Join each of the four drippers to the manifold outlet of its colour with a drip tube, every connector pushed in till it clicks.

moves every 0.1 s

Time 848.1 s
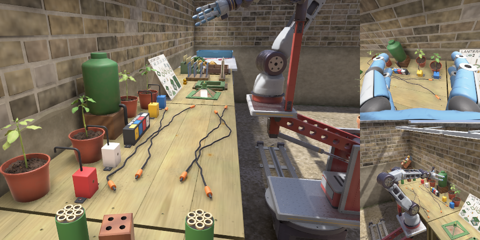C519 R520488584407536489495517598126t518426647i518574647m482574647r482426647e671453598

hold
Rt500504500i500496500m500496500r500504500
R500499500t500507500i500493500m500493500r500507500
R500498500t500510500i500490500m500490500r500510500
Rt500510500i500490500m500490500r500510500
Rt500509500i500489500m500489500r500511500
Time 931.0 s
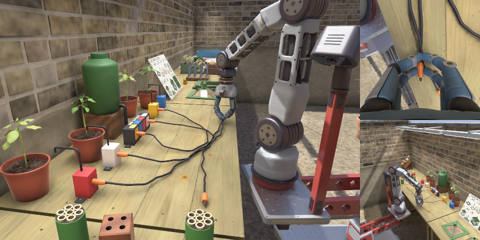C519 R548594531499600498406499534000t518499645i518509646m482512645r482488646e592486463

R480476489501483499500
R478481488500481499500
R477486487500481499500
R476488486500481500500
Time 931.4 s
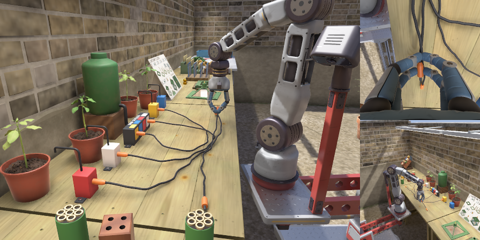C519 R539586526501600500400501509000t519499646i518509646m482512645r482488646e595486462

R475490486501481501500
R475491486501481502500
R475493486501481502500
R474494486502481503500
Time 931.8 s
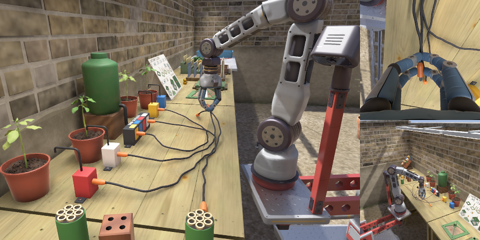C519 R529582521499600501402499481000t519499646i518509646m482512645r482488646e596486463

R474496486503481504500
R475497485503481505500
R476498486503482505500
R476498486504482505500
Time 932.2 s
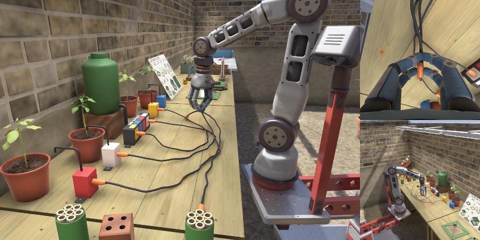C519 R518581515493600505411496455000t519499646i518509646m482512645r482488646e596486464

R475499487504482506500
R476500487504482506500
R476501487505483507500
R476502487505483507500
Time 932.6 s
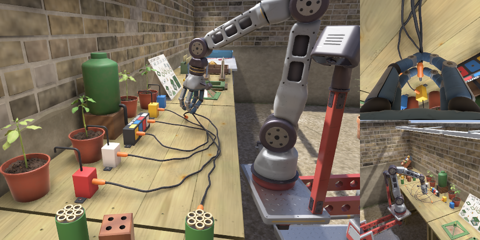C519 R507581510483598509425493434000t519499646i518509646m482512645r482488646e597486465

R477503488506483507500
R477505489505483506500
R476505489504483502500
R475506490502483497500
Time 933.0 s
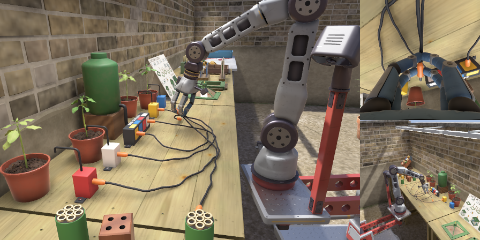C519 R497582505474596511444494417000t519499646i518509646m482512645r482488646e594486467

R476507491500484492500
R478508492498484489500
R478509493498485488500
R478510494498485488500
